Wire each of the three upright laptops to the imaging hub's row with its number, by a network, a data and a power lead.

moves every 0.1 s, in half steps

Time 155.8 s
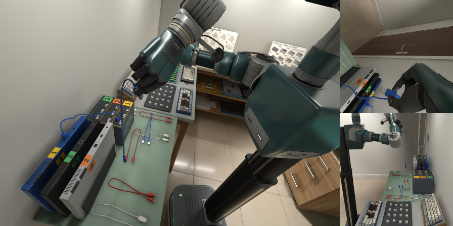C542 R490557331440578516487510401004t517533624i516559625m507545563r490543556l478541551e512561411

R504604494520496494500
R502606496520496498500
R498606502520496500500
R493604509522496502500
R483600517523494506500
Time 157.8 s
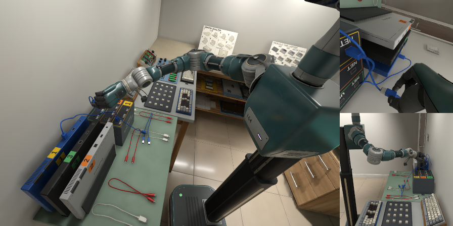C542 R437615380409540510490503401003t517533624i516558625m507545563r490543556l478541551e549582446

R481514516491500507500
R495502506
hold
hold
hold
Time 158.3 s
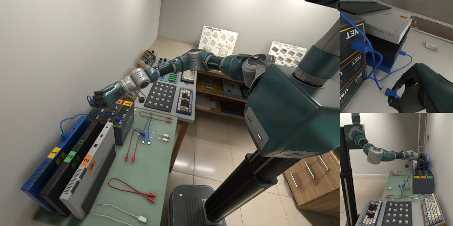C542 R436616382408538509490500400004t517533624i516558625m507545563r490543556l478541551e548581446

hold
Re502506500
R504498496e506520496
Re509530493
Re509532491
Re509538487
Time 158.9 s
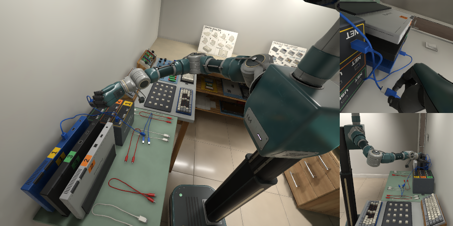C542 R436616381408538509490500400004t517533624i516558625m507545563r490543556l478541551e550587445

R502498496e511544483
Re512546481
Re511536483
hold
hold
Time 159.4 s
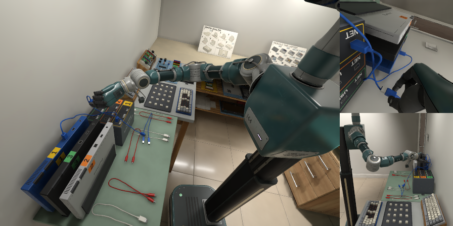C542 R436616381408538509490500400004t517533624i516559625m507545563r490543556l478541551e552597441

hold
hold
hold
hold
R502500498
R502518498500502506500
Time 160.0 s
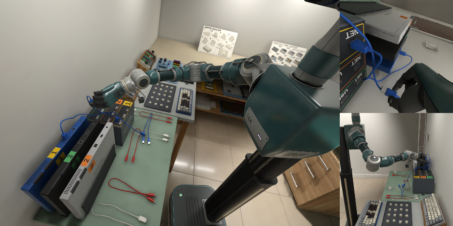C542 R436616381408538509490500400004t517533624i516559625m507545563r490543556l478541551e552597441

R502540498503502512500
R502548498505502514500t500508498i501491497
R502542498505502514500
R502534498503502510500i501492497
R502528498
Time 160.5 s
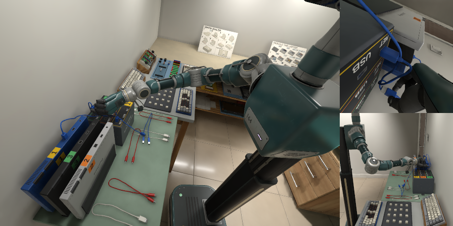C542 R435626382405528512488502401004t517533624i516558625m507545563r490543556l478541551e555602438

R502520498
R502512498
R504504496
R504502498
R504500496500500502500
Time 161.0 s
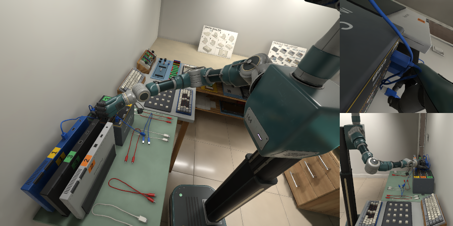C542 R435630382405528512488502401004t517533624i516558625m507545563r490543556l478541551e555602438

hold
hold
R504500498
hold
R504502498
